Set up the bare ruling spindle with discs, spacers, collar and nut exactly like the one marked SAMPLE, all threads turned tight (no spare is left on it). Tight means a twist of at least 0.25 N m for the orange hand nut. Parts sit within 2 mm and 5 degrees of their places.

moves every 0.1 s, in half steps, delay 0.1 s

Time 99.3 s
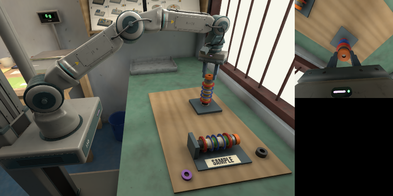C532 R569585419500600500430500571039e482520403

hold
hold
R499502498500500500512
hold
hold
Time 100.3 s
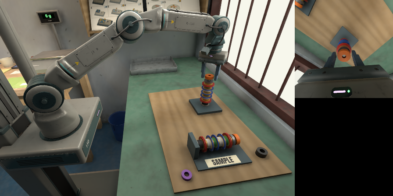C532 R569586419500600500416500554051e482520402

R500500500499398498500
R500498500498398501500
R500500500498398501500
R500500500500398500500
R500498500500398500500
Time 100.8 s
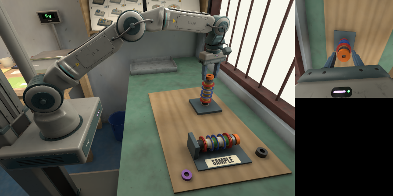C532 R569586420500600500408500461051e483519399

R499500498498398501500
R500502500498398501500
R500500500500398500500
R500498500500398500500
R500498500500400500500
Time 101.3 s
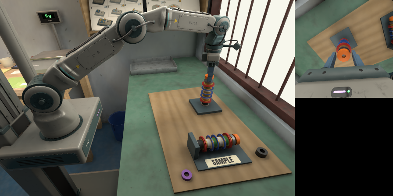C532 R569585419500600500480500402051e484518395

R500500500498400499500
R500500500498398499500
R500498500500398500500
R499500498500398500500
R500500500500398500500e501500496
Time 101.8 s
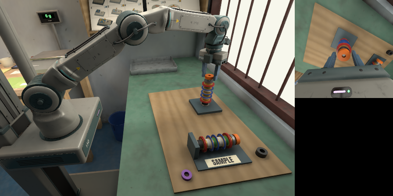C532 R569585420500600500569500428051e485518392

R500500500498398501500
R501500502498398501500
R500500500500398500500
R500500500500398500500
R500500500499400498500
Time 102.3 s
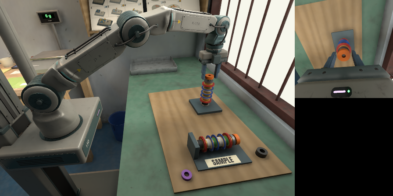C532 R569585420500600500599500517051e486519389

R500500500499400498500
R500498500500398500500
R499500498498398501500
R500500500498398499500
R498498501500422500500
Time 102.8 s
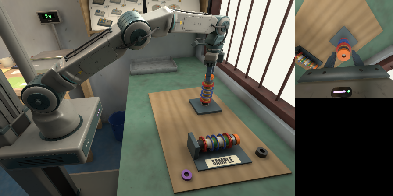C532 R569585420500600500543500590051e487520386

R500498500500462500500
hold
hold
hold
R500500500500500500480
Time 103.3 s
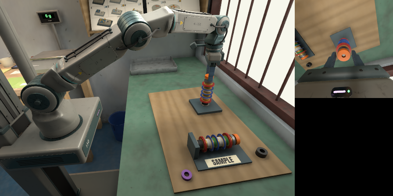C532 R569585420500600500517500599051e488520385

hold
R500500500
hold
R500500500500526500492
R500500500502570499500
R500500500502600499500
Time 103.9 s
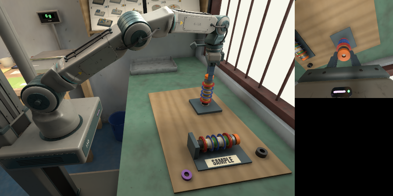C532 R569585420500600500525500597038e488520385

R500500500502608499500
R500500500502608499500
R500500500502610499500
R500500500502610499500
R500500500502610499500
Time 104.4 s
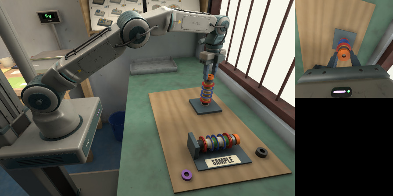C532 R569585420500600499595501532038e487519389

R500500500502610499500
R500500500501610498500
R500500500501610498500
R500500500501608498500
R500500500501608498500
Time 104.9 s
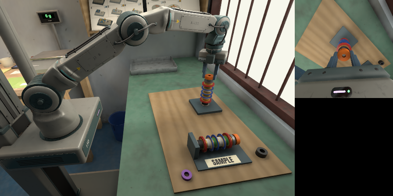C532 R569585420499600500575500434038e485519392

R500500500502610499500
R500500500500610500500
R500500500500610500500
R500500500502610499500
R500500500502610499500
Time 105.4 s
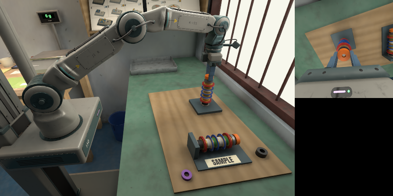C532 R569585420500600500482500402038e484518396

R501500502502610499500
R501500502502608499500
R501500502502608499500
R501500502502610499500
R501500502502610499500
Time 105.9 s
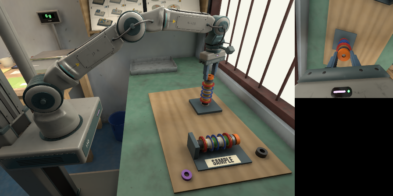C532 R569586420500600499406499466038e483520400

R500500500502610499500
R500500500501610498500
R500500500501610498500
R500500500501584498500
R500498500501540498500
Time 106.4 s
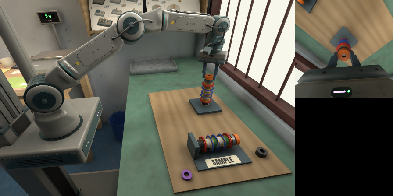C532 R569586420499600500423500564038e483521403

hold
hold
R500498500500500500512
hold
R500500500
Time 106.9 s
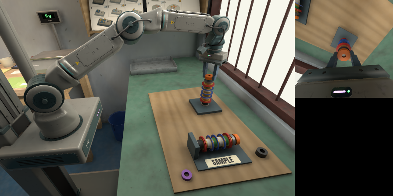C532 R569586420499600500436500577050e482521403

hold
R500500500499492498500
R500500500499454498500
R500500500500412500500
R501500498498394501500
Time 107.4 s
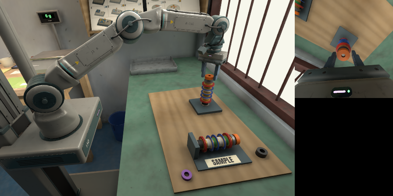C532 R569586420500600500425500566050e482520403

R502498499498392501500
R500498500500392500500
R500500500500392500500
R499500498500390500500
R500500500500390500500
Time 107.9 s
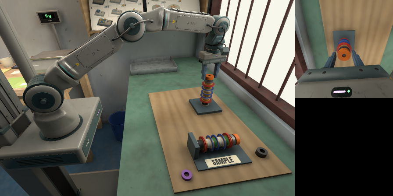C532 R569586420500600500404500471050e483519399

R500500500499392498500
R500500500499392498500
R498498501498392501500
R499500498498392501500
R500500500498390501500
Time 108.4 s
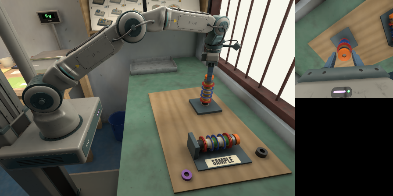C532 R569585420500600500476500403050e484518395

R500500500500390500500
R500500500500392500500
R499500498498392501500
R500500500498392501500
R498500501500392500500
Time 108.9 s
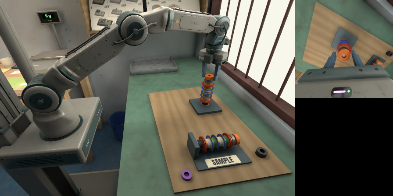C532 R569585420500600500578500438050e486519391

R500500500500390500500
R500500500499390498500
R500502500499392498500
R499498498500392500500
R500498500498392501500
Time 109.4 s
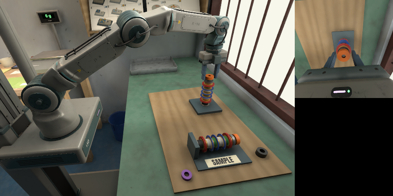C532 R569586420500600500593500536050e487519387

R500500500498392501500
R500500500500390500500
R500500500500398500500
R500500500500438500500
R500500500500478500500
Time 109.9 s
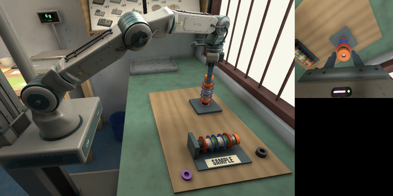C532 R569585420500600500529500596050e488521385

hold
hold
R498500501500502500481
hold
hold
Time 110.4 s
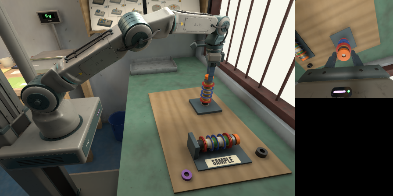C532 R569586420500600500520500598039e488520384

hold
R500500500500508500500
R500500500500546500490
R500500500500586500500
R500500500502606499500
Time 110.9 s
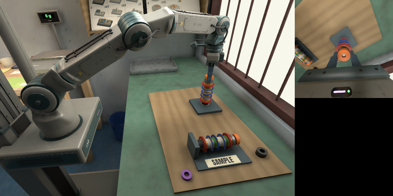C532 R569586420500600500552500586039e488520386

R500500500502610499500
R500500500502610499500
R500500500502608499500
R500500500502608499500
R500500500502610499500
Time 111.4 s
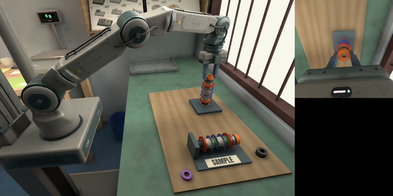C532 R569586420500600500600500499039e486519389

R500500500502610499500
R500500500502610499500
R500500500500610500500
R500500500500610500500
R501500502502610499500
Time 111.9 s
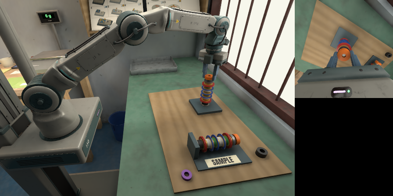C532 R569586420500600500558500419039e485518392

R501500502502610499500
R501500502502608499500
R501500502502608499500
R501500502502610499500
R501500502502610499500
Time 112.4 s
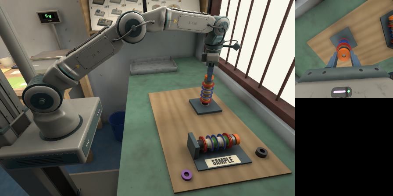C532 R569586420500600499450499413039e484519397

R500500500502610499500
R500500500502610499500
R500500500502610499500
R500500500501608498500
R500500500501608498500
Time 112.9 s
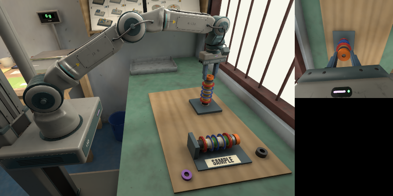C532 R569586420499600499401499489039e483520400

R502498499501610498500
R502498499501610498500
R502498499501602498500
R500498500501564498500
hold
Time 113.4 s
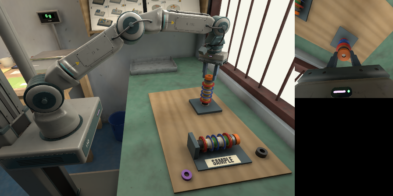C532 R569586420500600500437500577039e482520403

hold
R500498500500500500500
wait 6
R501496502
hold
hold
R500496500500500500511
hold
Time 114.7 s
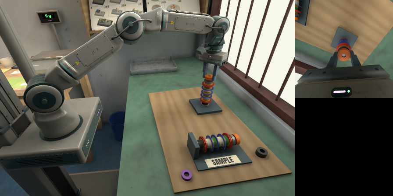C532 R569586420500600500438500578044e482521403

R500500500
hold
R500502500500476500500
R499500498498432501500
R499498498498402499500
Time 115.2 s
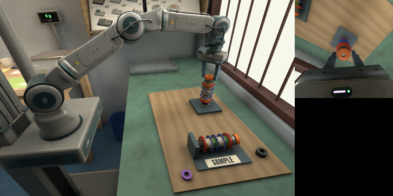C532 R569586420500600500427500568050e483521403

R500500500500392500500
R500500500500390500500
R500500500500392500500
R498498501500392500500
R499498498500392500500
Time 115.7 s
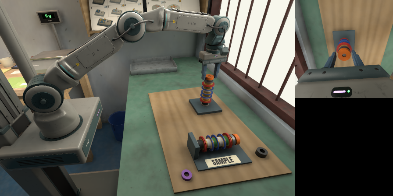C532 R569586420500600500404500474050e483520399

R499500498499392498500
R500500500498390499500e501498496
R498500501498390501500
R500502500498392501500
R501500498500392500500
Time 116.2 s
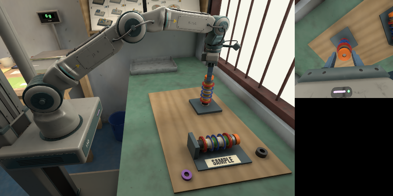C532 R569586420500600500474500404050e484519397

R500498500500392500500
R501500502498392501500
R500500500498392501500
R498500501500392500500
R499500498500392500500
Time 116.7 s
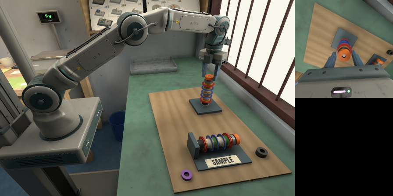C532 R569586420500600500569500428050e485519393

R499500498500390500500
R500500500499390498500
R500500500498392499500
R500498500498392501500
R500500500500392500500
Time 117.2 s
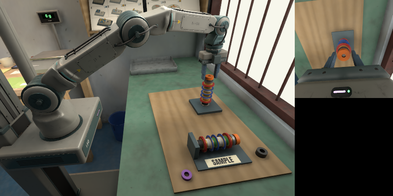C532 R569585420500600500597500523050e486519389

R500500500500392500500
R499498498499392498500
R500500500499390498500
R500500500498416501500
R500500500498460501500
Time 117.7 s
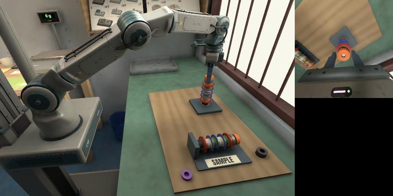C532 R569585420500600500532500595050e488520385

hold
hold
hold
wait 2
R500502500
hold
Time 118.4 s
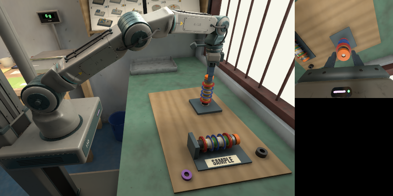C532 R569586420500600500523500597050e488520385

hold
hold
R499500498500500500481
hold
hold
hold
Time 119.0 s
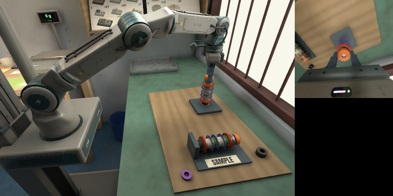C532 R569586420500600499523501597039e488520385

R501498502502524499500
R500500500502568499500
R500500500502600499500
R500500500502610499500
R500500500502610499500
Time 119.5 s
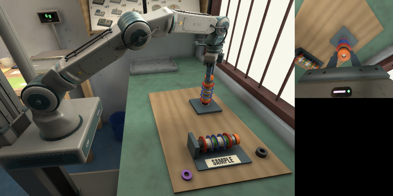C532 R569586420500600499571501571039e487520387

R500500500502608499500
R500500500501608498500
R500500500501610498500
R501500502501610498500
R501500502501610498500
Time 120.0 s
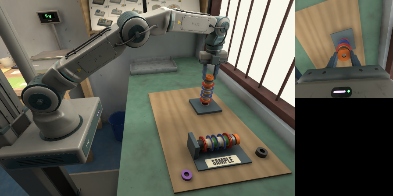C532 R569586420499600500599501485039e486519390

R501500502502610499500
R500500500500610500500
R500500500500608500500
R500500500502608499500
R500500500502610499500
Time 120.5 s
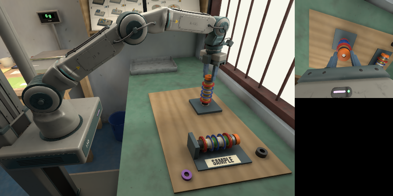C532 R569586420500600500537500407039e485519394

R501500502502610499500
R501500502502610499500
R501500502502610499500
R501500502502610499500
R501500502502610499500
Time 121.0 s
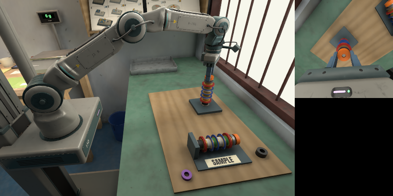C532 R569586420500600499439499421039e484519398

R502500499502608499500
R502500499502608499500
R502500499501610498500
R502500499501610498500
R502500499501610498500
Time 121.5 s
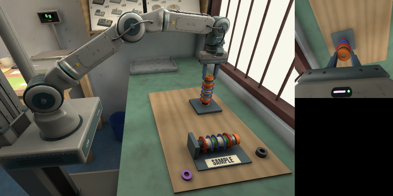C532 R569586420499600500401499513039e483521401

R502500499501610498500
R502500499500584500500
R500500500500540500500
hold
hold
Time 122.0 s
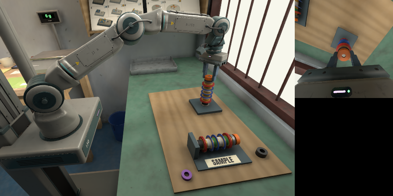C532 R569586420500600500440500580039e482521404

R500500500500500500511
hold
hold
hold
R500500500500492500500
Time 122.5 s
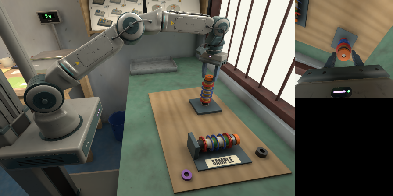C532 R569586420500600500441500580050e483521403

R500500500499454498500
R500500500499414498500
R500498500500394500500
R502500499500390500500
R501500498500392500500
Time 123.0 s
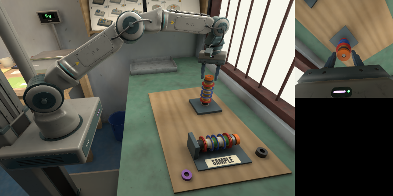C532 R569587420500600500404500528050e483520401

R498498501498392501500
R498498501498390499500
R500500500500390500500
R499500498500392500500
R501500498500392500500
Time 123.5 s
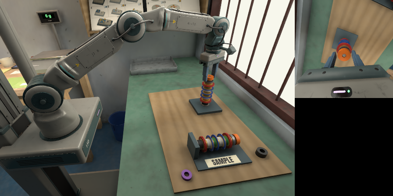C532 R569586420500600500421500439050e484519398

R499498502498392501500
R500500500498392501500
R500500500500390500500
R499500498500390500500
R500500500500392500500
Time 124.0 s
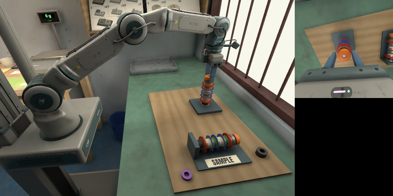C532 R569586420500600500512500401050e485519394

R501500502500392500500
R500500500498392499500
R498500499498392499500
R498500501500392500500
R500500500500390500500
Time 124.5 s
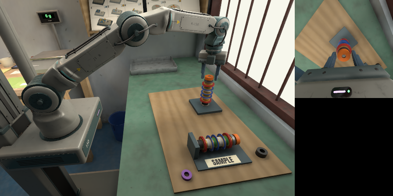C532 R569586420500600500595500469050e486519390

R500500500500390500500
R500498500498392501500
R500500500498392499500
R502500499499392498500
R499498498500392500500
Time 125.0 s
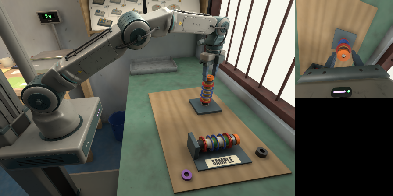C532 R569586420500600500582500558050e487520387

R499498498500398500500
R500500500500436500500
hold
hold
R500500500500500500500
